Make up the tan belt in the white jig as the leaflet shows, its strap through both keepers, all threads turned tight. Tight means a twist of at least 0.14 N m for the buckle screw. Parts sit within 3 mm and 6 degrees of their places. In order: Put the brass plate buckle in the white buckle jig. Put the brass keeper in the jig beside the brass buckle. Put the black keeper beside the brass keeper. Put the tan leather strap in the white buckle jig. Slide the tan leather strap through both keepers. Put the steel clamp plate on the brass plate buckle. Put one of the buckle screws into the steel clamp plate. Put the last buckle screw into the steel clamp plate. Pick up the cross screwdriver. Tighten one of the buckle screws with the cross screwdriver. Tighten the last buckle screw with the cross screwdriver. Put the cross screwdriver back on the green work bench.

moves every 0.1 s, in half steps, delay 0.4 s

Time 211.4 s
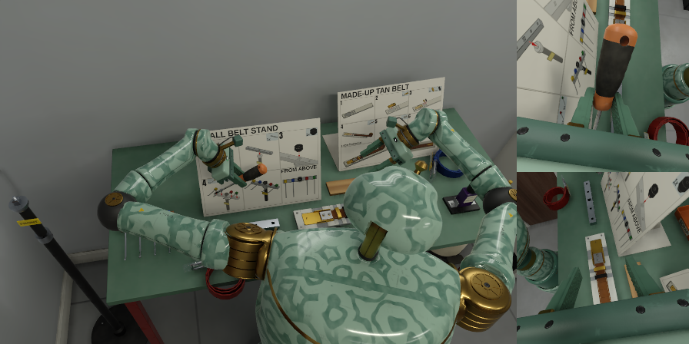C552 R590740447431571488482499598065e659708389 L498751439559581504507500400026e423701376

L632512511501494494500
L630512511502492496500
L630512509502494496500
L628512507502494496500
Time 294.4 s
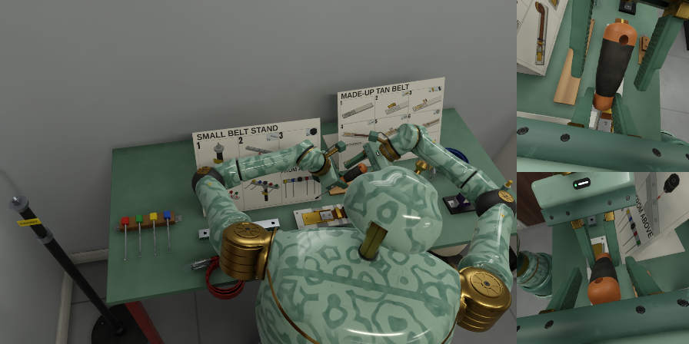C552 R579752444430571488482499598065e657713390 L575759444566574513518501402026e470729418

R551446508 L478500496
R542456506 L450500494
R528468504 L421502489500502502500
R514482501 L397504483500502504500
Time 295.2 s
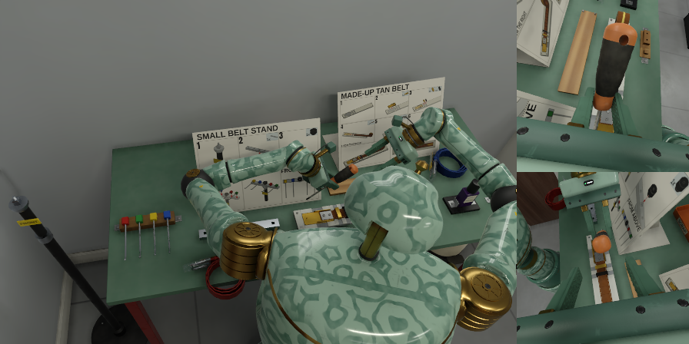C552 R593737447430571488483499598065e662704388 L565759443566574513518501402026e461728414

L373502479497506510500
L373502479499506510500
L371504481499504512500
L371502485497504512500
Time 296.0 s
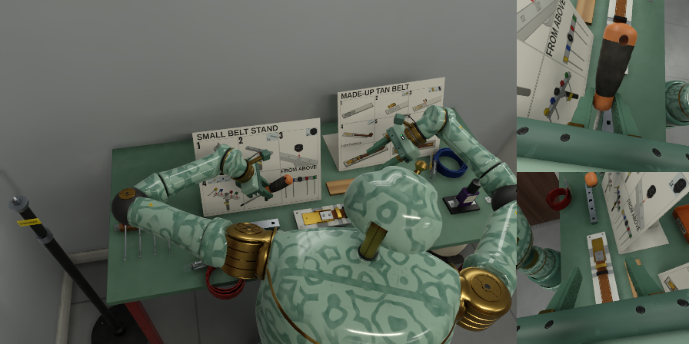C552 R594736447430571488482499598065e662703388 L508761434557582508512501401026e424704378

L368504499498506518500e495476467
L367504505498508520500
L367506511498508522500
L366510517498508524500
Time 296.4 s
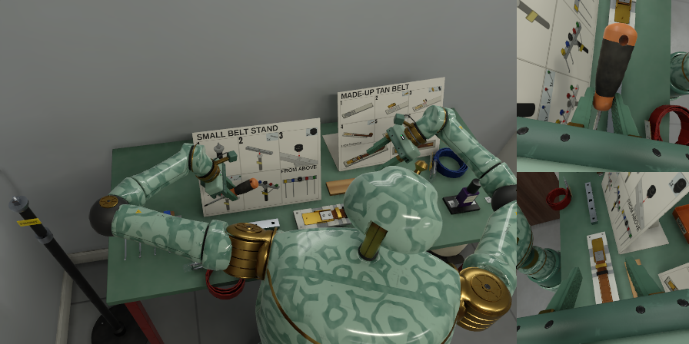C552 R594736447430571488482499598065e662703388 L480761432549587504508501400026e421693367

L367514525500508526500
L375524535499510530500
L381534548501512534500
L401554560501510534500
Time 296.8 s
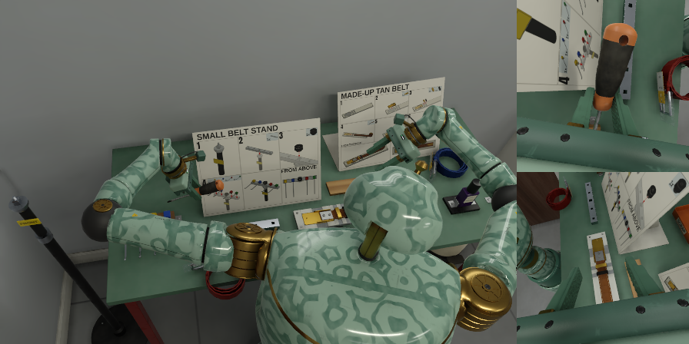C552 R594736447430571488482499598065e662703388 L452763434536593501503500400026e420691365

L428578566501510530500
L459594563502508524500
L488596551502504518500
L503582532503502510500
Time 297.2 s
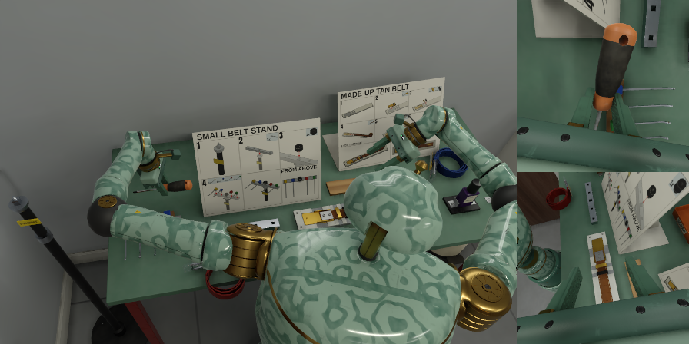C552 R594736447430571488482499598065e662703388 L429767441519598500496500400026e421696371

L508558519
L507532509
hold
hold
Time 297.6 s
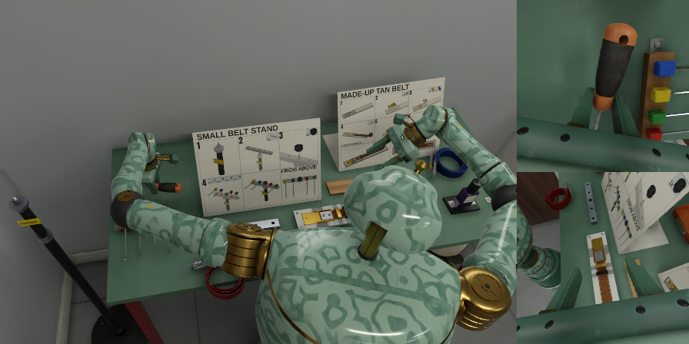C552 R594737447430571488482499598065e662703388 L419788454501600499491499400026e429714386

L500500498
hold
hold
L500504500
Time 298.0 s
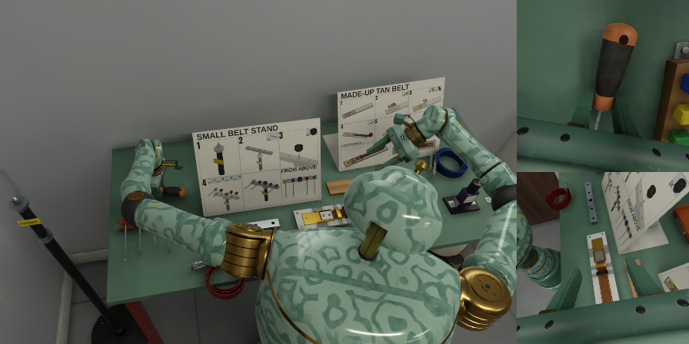C552 R594736447430571488482499598065e662703388 L420794456500600500490500400026e430717388

L500508500
L502508498
L500508498
L500508498
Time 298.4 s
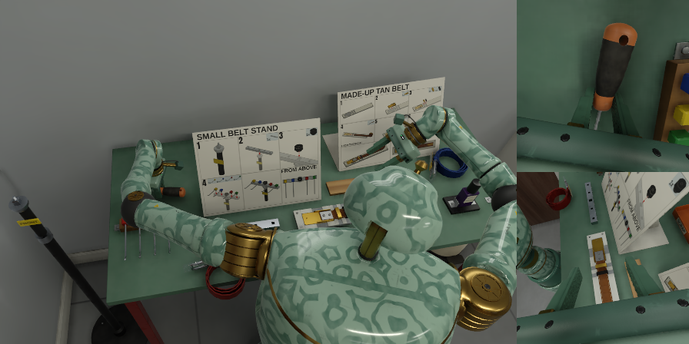C552 R594736447430571488482499598065e662703388 L420794456500600500490500400026e430717388

L500506500
L500506500
L500506500
L500508498
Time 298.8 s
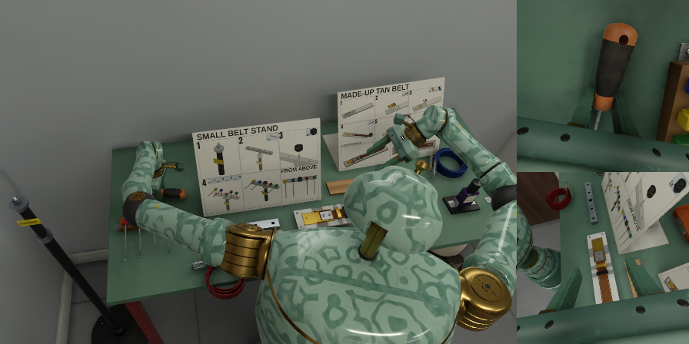C552 R594736447430571488482499598065e662703388 L420797456500600500490500400026e431718388

L500500500
hold
hold
hold
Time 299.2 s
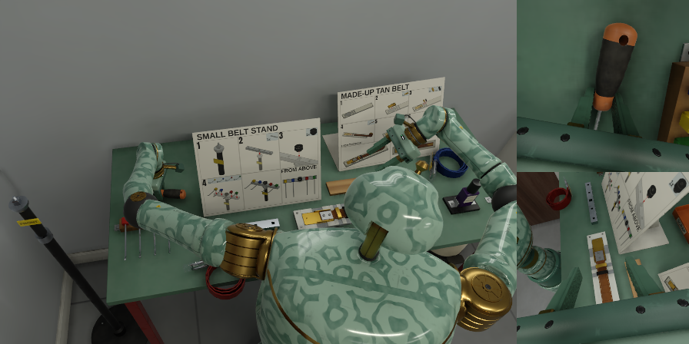C552 R594736446430571488482499598065e662703388 L420797456500600501490501400026e431718388

hold
hold
L500500498500500500526
hold
hold
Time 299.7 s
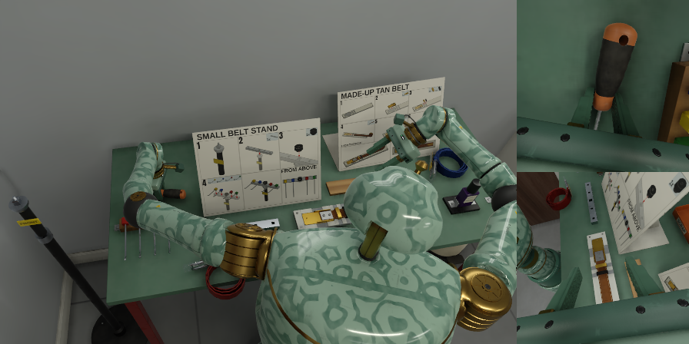C552 R594736447430571488482499598065e662703388 L420797456500600500490500400026e431718388

L500498500
hold
hold
L500490498
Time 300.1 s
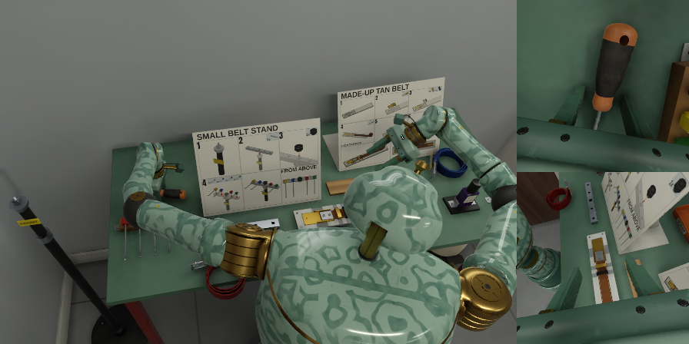C552 R594736447430571488482499598065e662703388 L420797456500600500490500400052e431718388

L500474498
L500446500
L500414500
L500394498
L500388498
L500404500
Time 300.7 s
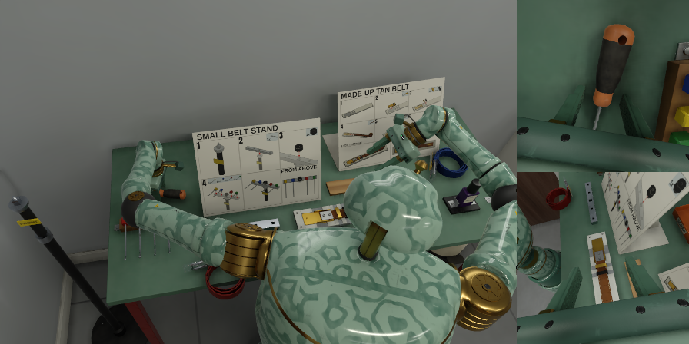C552 R594736447430571488482499598065e662703388 L420794456500600500490500400052e430717388

L500434500
L500464500
L500486500
hold
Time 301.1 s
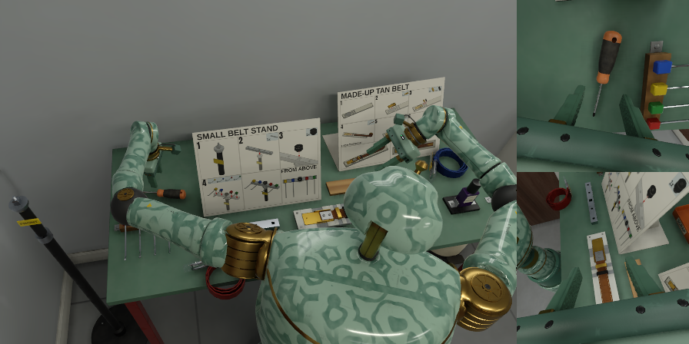C552 R594736447430571488482499598065e662703388 L420771456500600501490501400052e427708384

hold
L500500498
hold
hold
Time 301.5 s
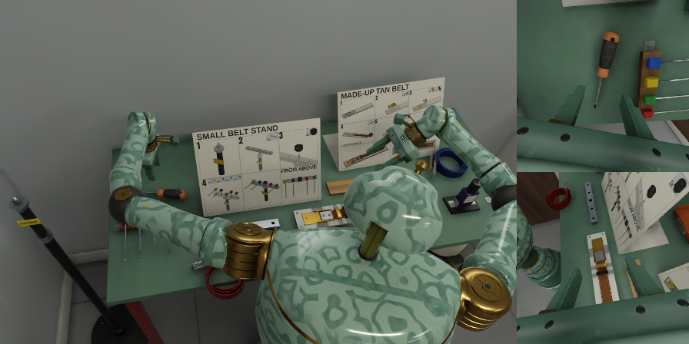C552 R594736447430571488482499598065e662703388 L420765456500600500490500400052e426706384

hold
hold
hold
hold
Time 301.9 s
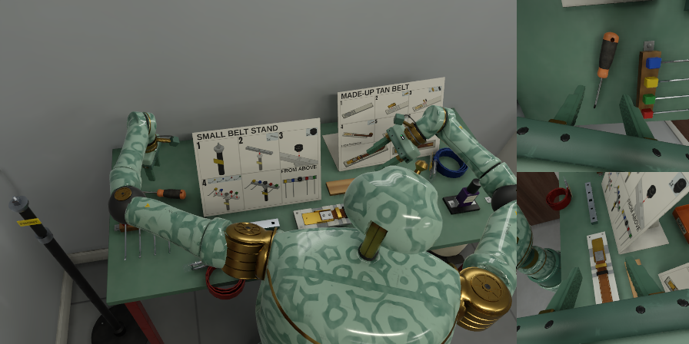C552 R594736447430571488482499598065e662703388 L420765456500600500490500400052e426706384

hold
hold
hold
hold
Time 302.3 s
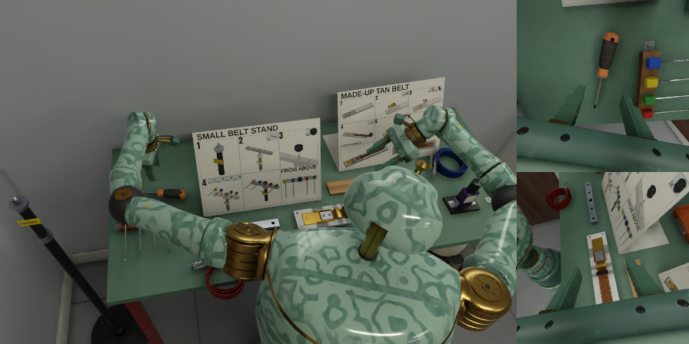C552 R594736447430571488482499598065e662703388 L420765456500600500490500400052e426706384

done
